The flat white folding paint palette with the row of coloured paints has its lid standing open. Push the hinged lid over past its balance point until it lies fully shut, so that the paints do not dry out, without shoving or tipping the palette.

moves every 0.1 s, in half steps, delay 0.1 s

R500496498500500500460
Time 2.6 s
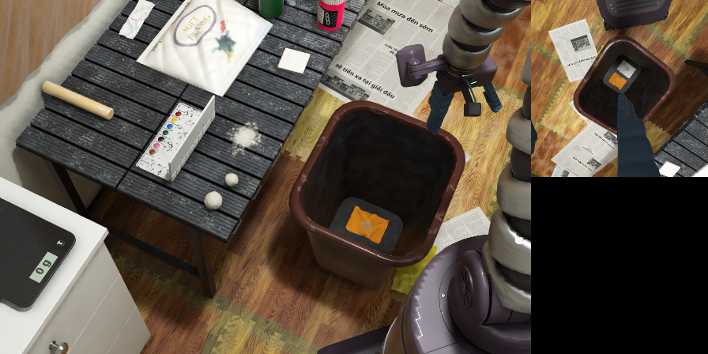C560 R588786440499600500405499469116e593652419

R496498499502502500460
R489498506504504499460
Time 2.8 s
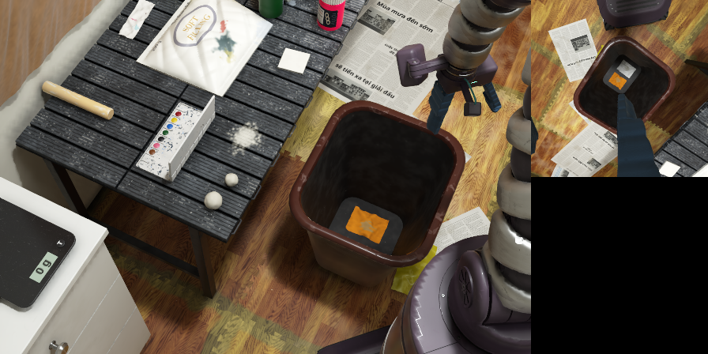C560 R588786440499600500405499470109e593652419

R476498515508510501460
R463498525512514502460
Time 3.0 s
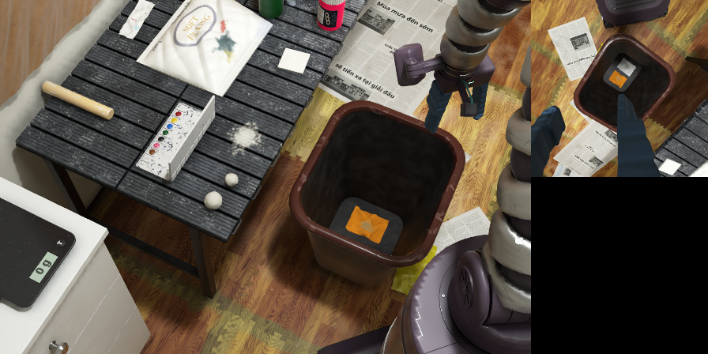C560 R586786441499600502404500472071e592652419

R448500533517520504460
R434504537521524505460
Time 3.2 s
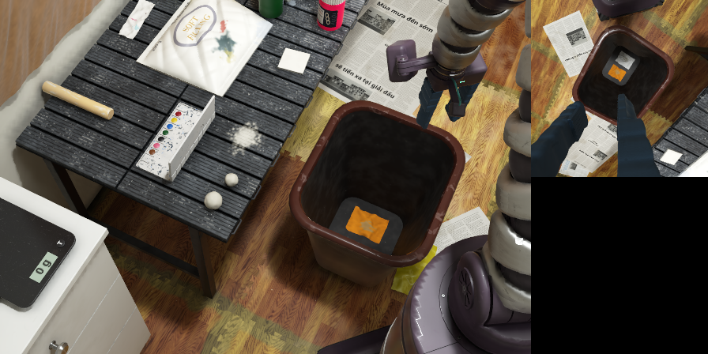C560 R582786445499600507402500478039e588652419

R426506540523526507472
R424508538522526511500
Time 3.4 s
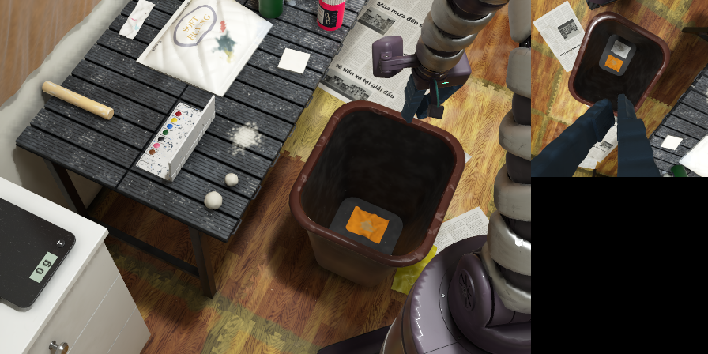C560 R574787449498599514401500488001e581653419

R420510539522524515500
R418512535522524517500
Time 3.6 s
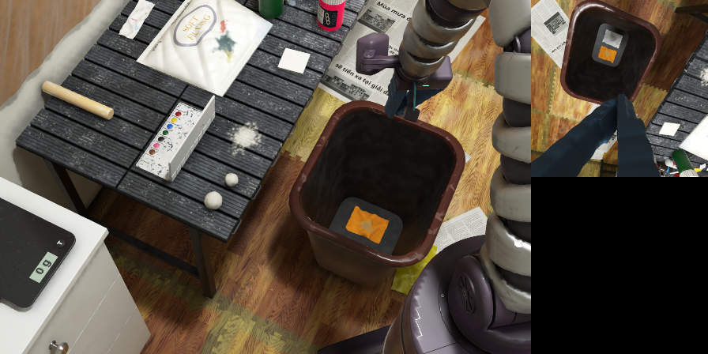C560 R566789453496598522400497498000e573655418

R413514531523522519500
R407516530523520523500
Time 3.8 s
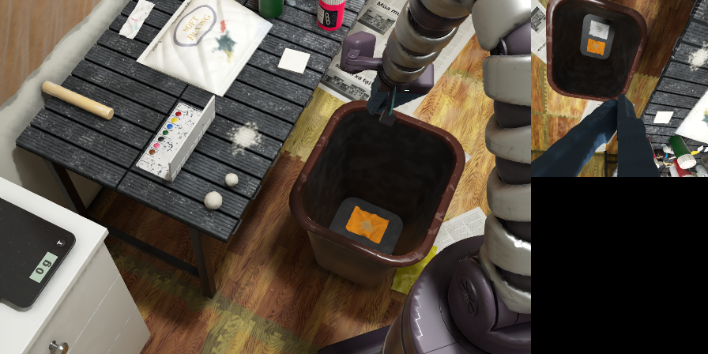C560 R559790456494596527400493504000e567658418

R403520527520518528500
R402526523518514530500
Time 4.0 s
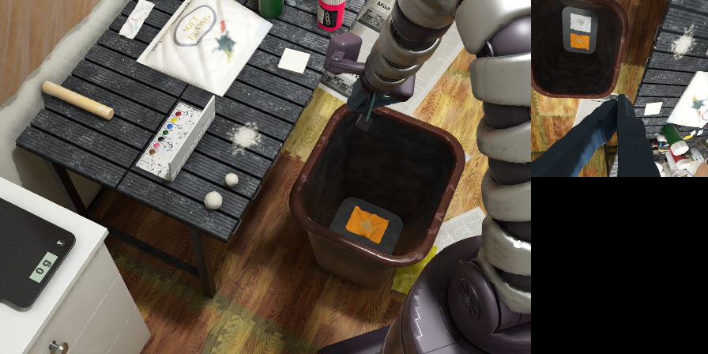C560 R546793460488592537402482513000e561661418

R401528517516512532500
R401528511512510533500
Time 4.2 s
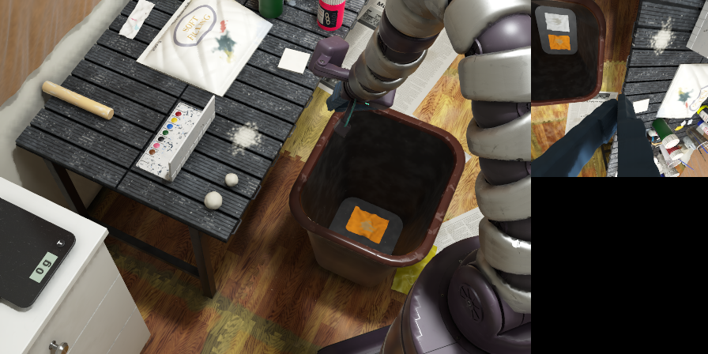C560 R536797463481588543406472517000e558667419

R400532505511506535500
R400534505509504537500
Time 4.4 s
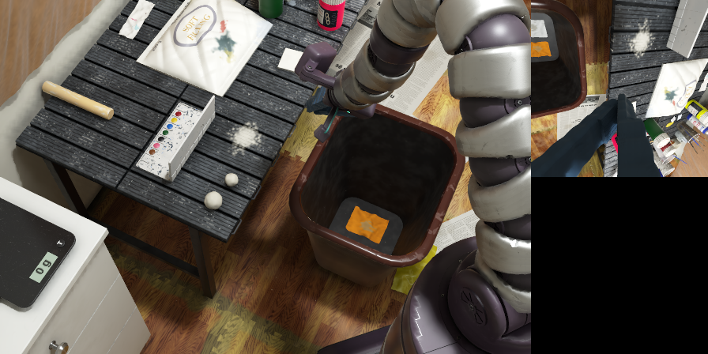C560 R527799464476585546409464519000e556674421

R401532501505504538500
R403536496503504538500e526598501
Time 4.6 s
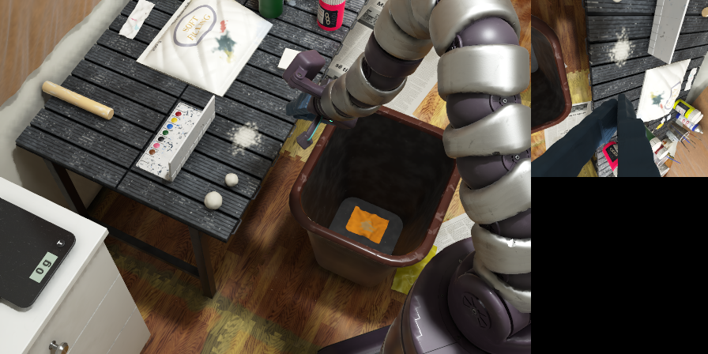C560 R514805464464579549416450521000e557683423

R404536494501502538500
R410540489499502536500
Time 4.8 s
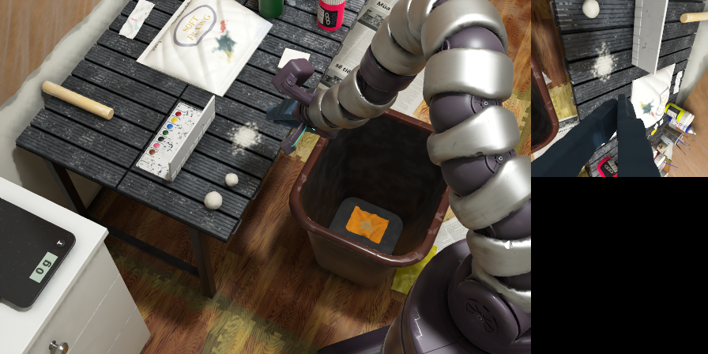C560 R503809464455574550424439523000e558692423

R412538487498504534500
R411542479494504535500
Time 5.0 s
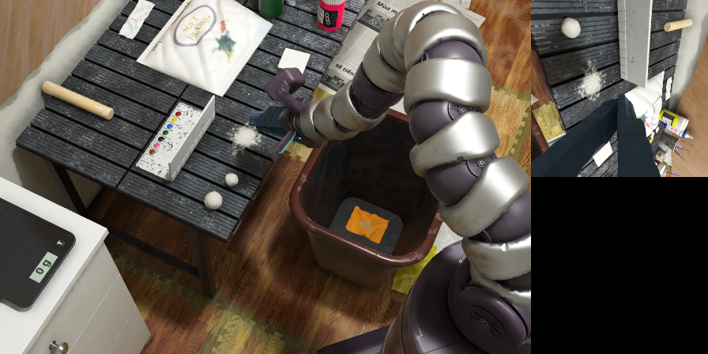C560 R493814464447569549432430524000e556702422

R415540481492504533500
R427534479493504527500
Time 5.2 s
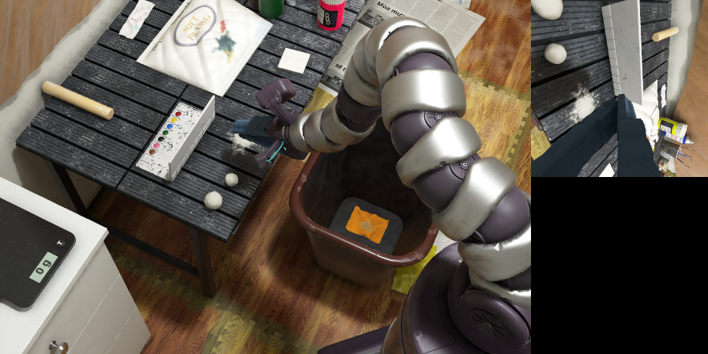C560 R483819462439563548442423527000e548710421

R447522483495504521500
R468512488498504514500
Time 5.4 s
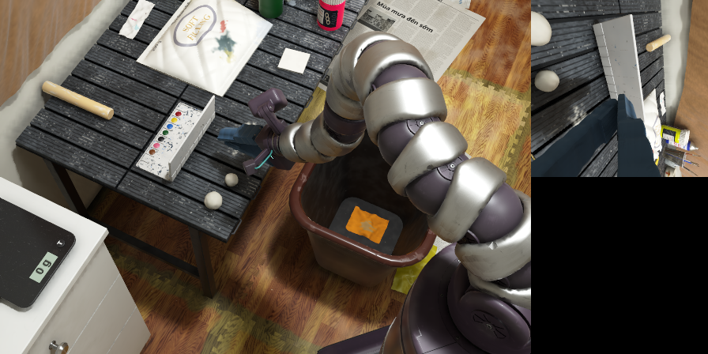C560 R476823460434559547449419530000e540718419

R485506494499502508500
R493500495
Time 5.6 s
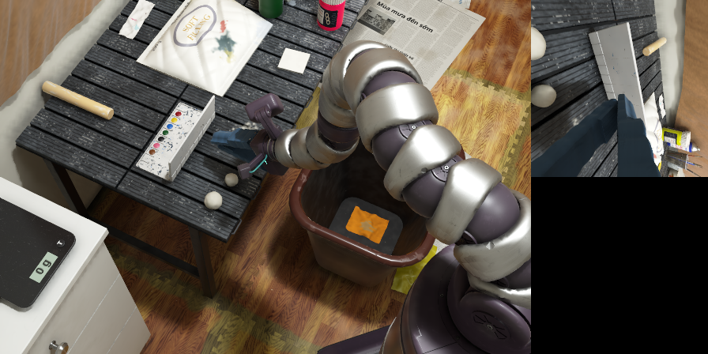C560 R474824459432557547453418532000e536721418

hold
hold
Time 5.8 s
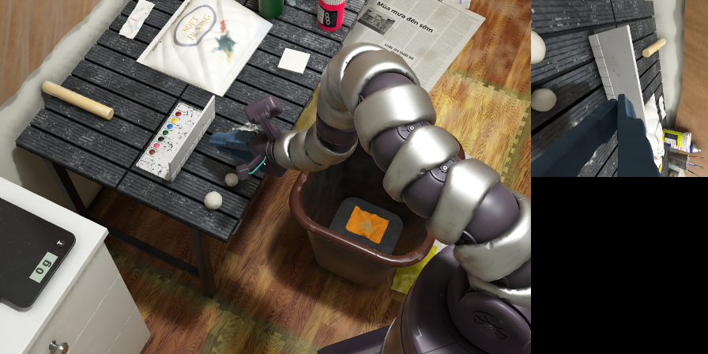C560 R473825459432556547454417532000e536723418

R502496500
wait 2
R504492499
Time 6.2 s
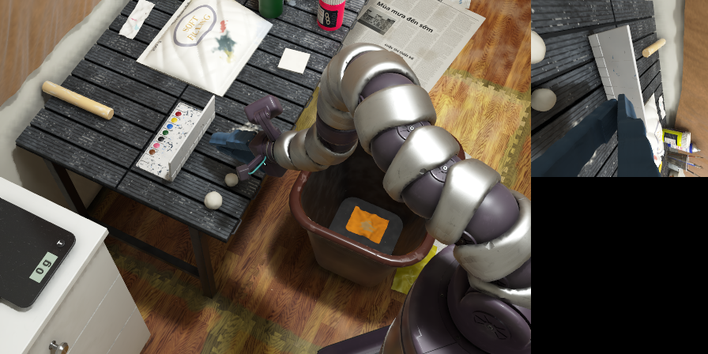C560 R473825459432556547454417532000e536723418

hold
hold
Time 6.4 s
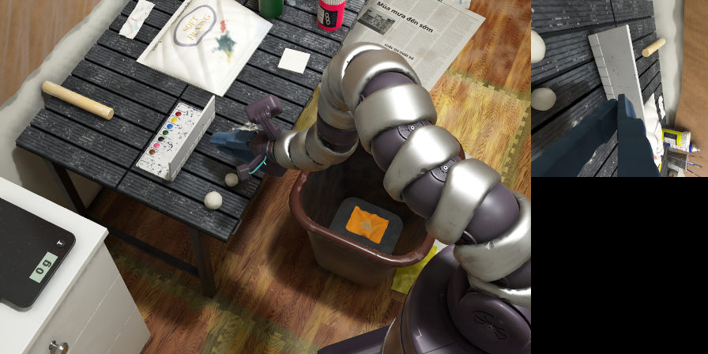C560 R473824459432556547454417532000e536722418

hold
R494506501
R485514506
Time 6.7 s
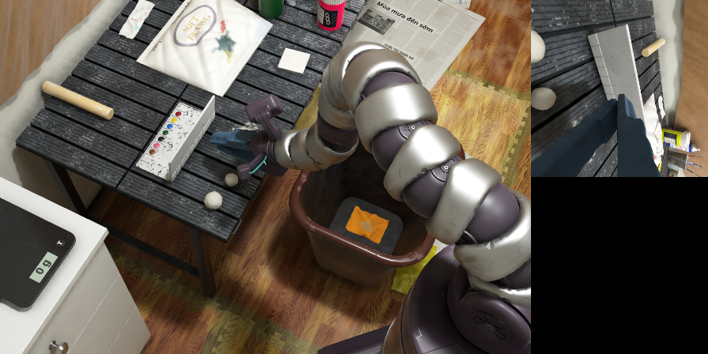C560 R473824459432556547454417532000e536722418

R472524514
R462530521
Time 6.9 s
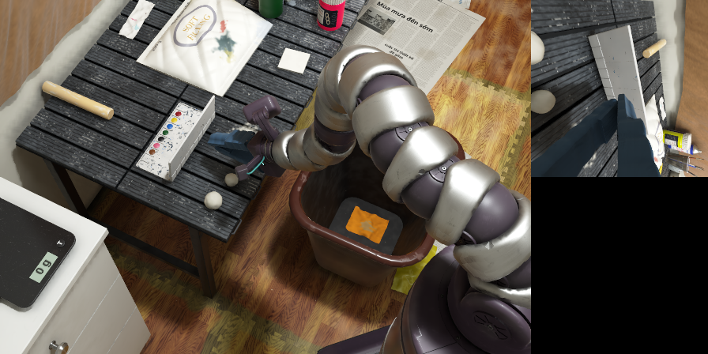C560 R472826459432556547454417532000e534724417

R454526522
R453510524
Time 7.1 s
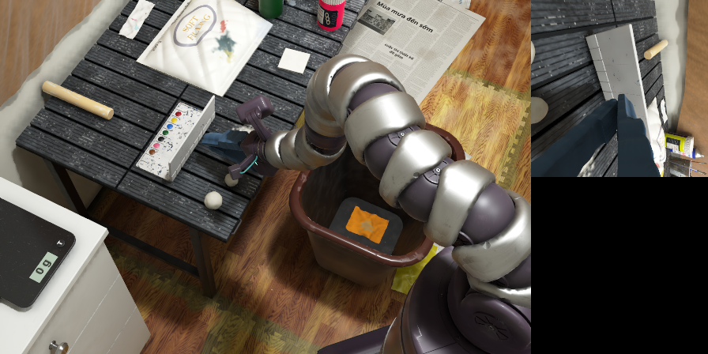C560 R467830462431556546454417532000e529728416

R456496522
R464490519
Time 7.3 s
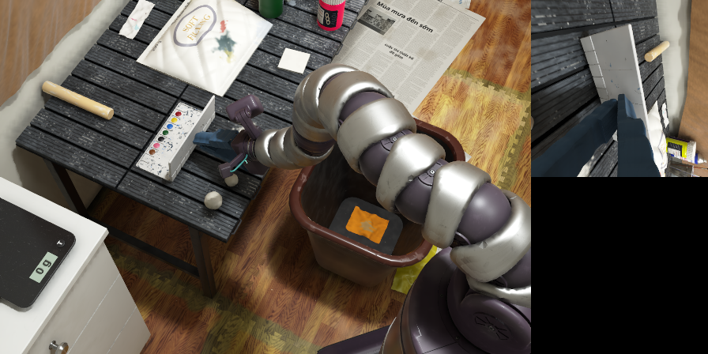C560 R461832465431556546454417532000e524731415

R466490517
R468494516
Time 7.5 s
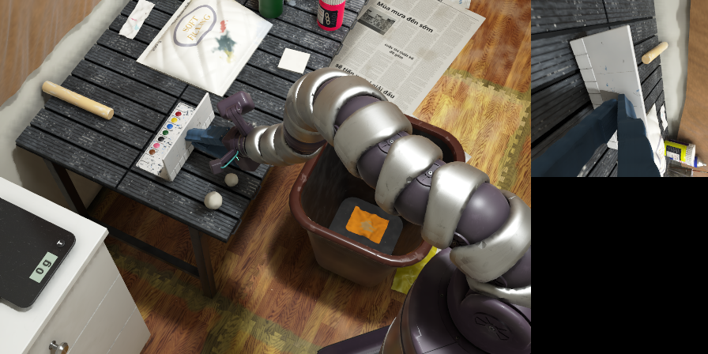C560 R457832467431556546454417532000e521731415

R468498518
R468500518
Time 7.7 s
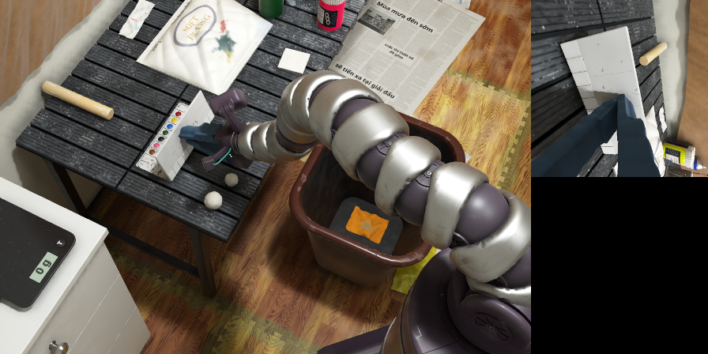C560 R453832469432556546454417532000e518732414

R474504515
R479504509
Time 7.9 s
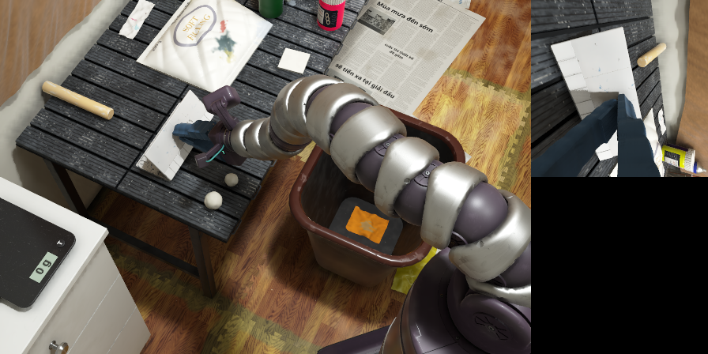C560 R450832471432556546454417532000e516733414

R491500505
hold
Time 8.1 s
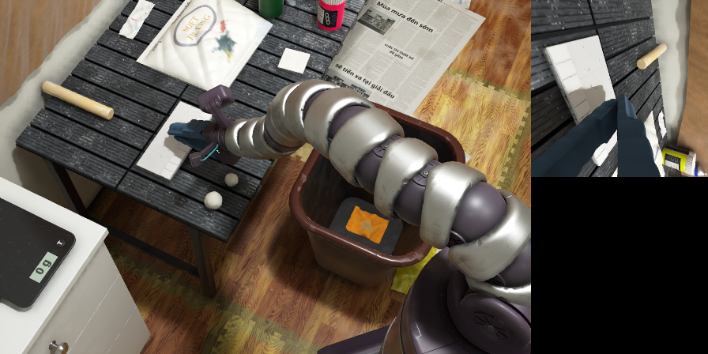C560 R447833472432556546453417532000e514735414

hold
R502496500
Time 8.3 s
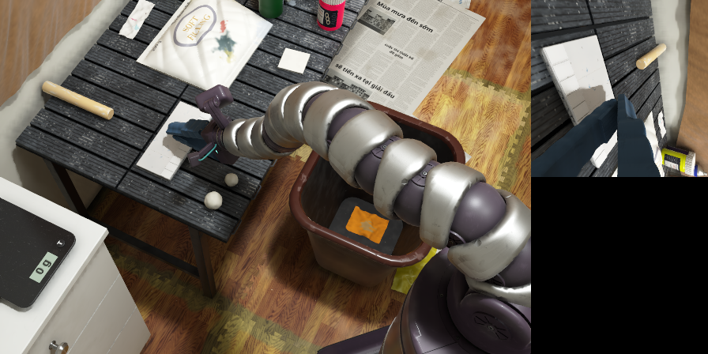C560 R446833472432556547454417532000e514736413

R502494500500500500540
R504482498500500500540
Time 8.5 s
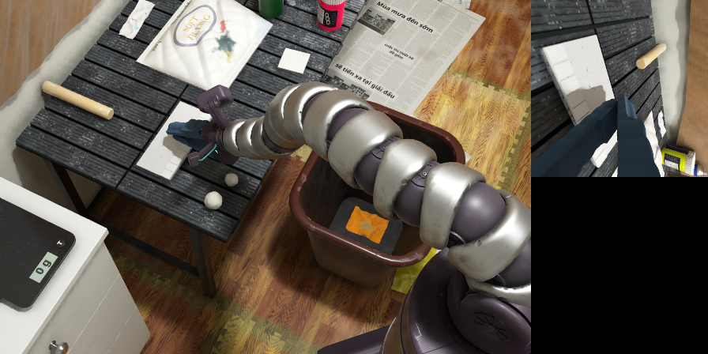C560 R446833472432556547454417532000e514736413

R507466495500500500540
R515442492500500500540
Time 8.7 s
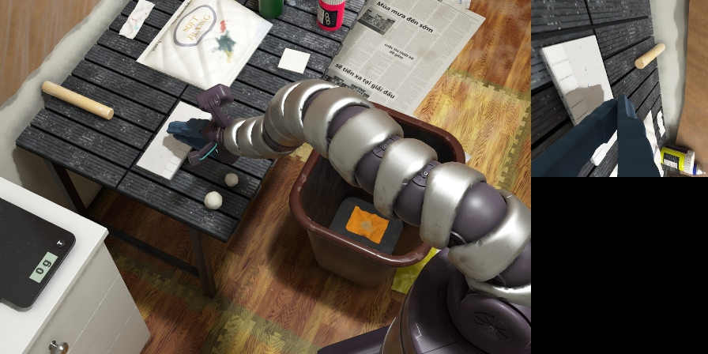C560 R447832472432556547454417532000e514734414

R523420487500500500540
R534414480500500500540
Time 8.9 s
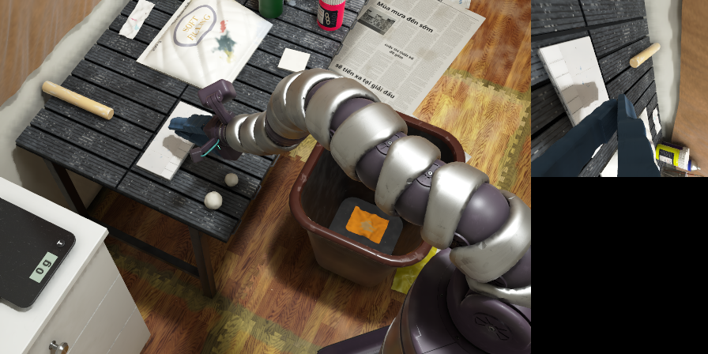C560 R448827471432556548454417532000e515728414

R541416475500498500540
R547424470498498500540
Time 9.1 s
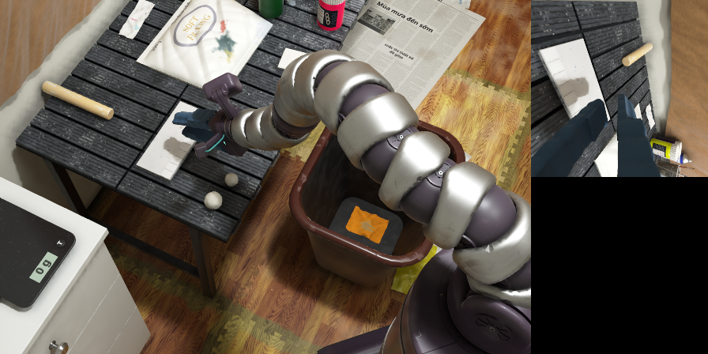C560 R453816468433556549454417532029e518718415

R549436470498496500540
R539452475498496502540
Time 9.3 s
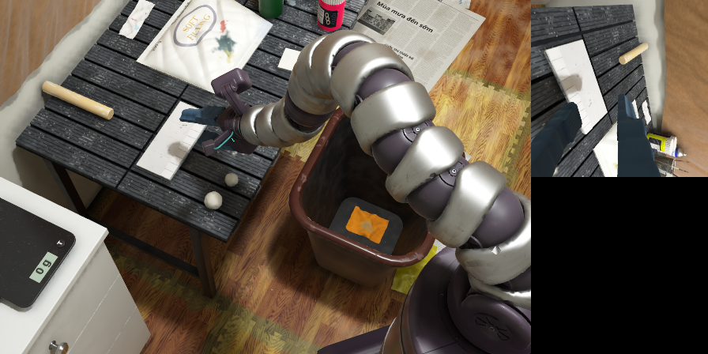C560 R458808464433556548454417532063e524709416

R526468483498496502540e544478510
R513480492500498502525
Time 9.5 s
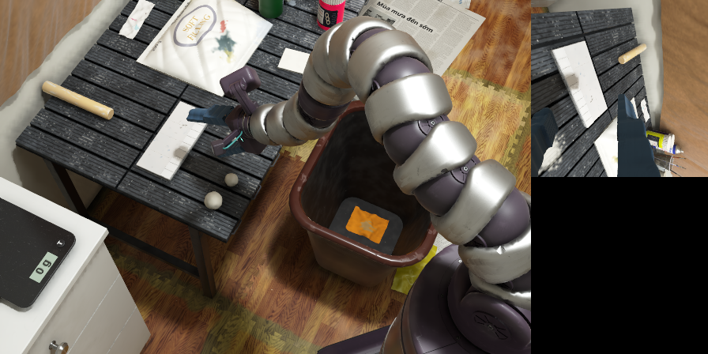C560 R462805461433557548454418533102e530704417

hold
hold
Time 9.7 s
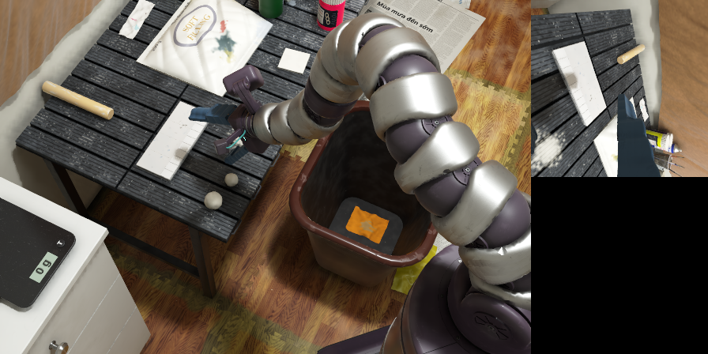C560 R463803461432556548454417532116e533703417

hold
hold
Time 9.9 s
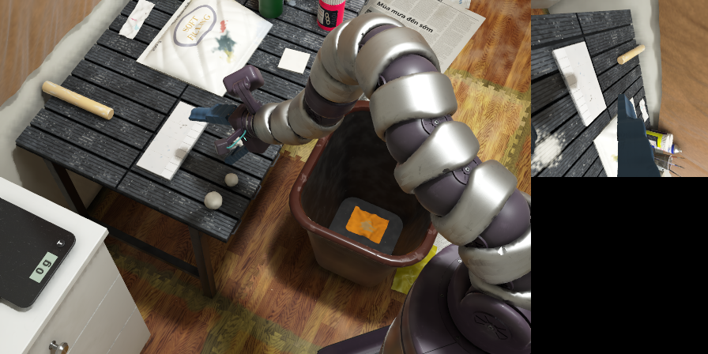C560 R463803461432556547454417532116e533703417

hold
hold
